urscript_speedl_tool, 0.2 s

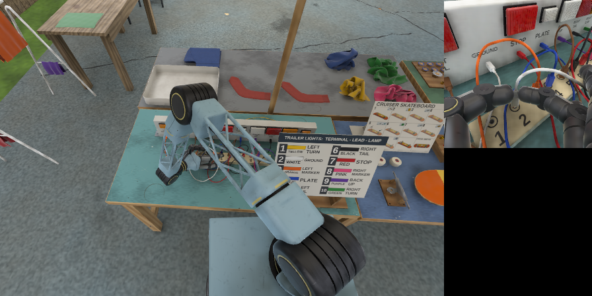R -84 989 635, 62 36 70, 75 0 -66, 4, tips 0 -18 158, 30 94 177, 0 10 161, -30 94 176. Base. Head -2 57. Camera 1912, 0 84 55, 100 0 0

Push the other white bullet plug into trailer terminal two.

speedl(in_tool([-0.010, 0.001, 0.004, 0.00, 0.00, 0.00]), a=5)
rq_move(255)
set_thumb([0.000, 0.000, 0.000])
set_index([0.000, 0.000, 0.000])
set_middle([0.000, 0.000, 0.000])
set_ring([0.000, 0.000, 0.000])
set_base([0.000, 0.000, 0.00])
set_head([0.00, 0.00])
